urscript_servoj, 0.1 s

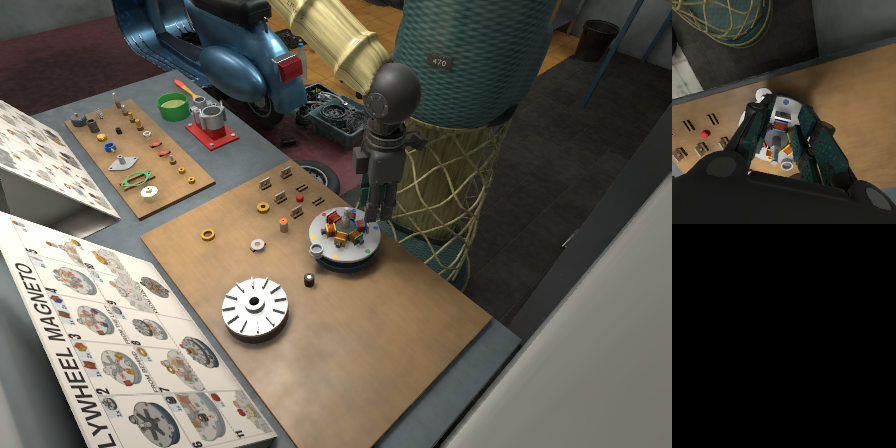R joints 119 22 58 117 -73 -61 -46, 599 32 122, 0 0 -100, 78 63 1, 32. Torso joints 682. Base. Camera 1115 208 655, -60 -30 -74, -48 88 3
servoj([2.0822, 0.3846, 1.0117, 2.0439, -1.2684, -1.0651, -0.8033])
rq_move(181)
set_torso([0.682])
set_base([0.000, 0.000, 0.0000])

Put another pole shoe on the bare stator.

servoj([2.1463, 0.4526, 0.9951, 2.0685, -1.2203, -1.0881, -0.6534])
rq_move(163)
set_base([0.000, 0.000, 0.0002])
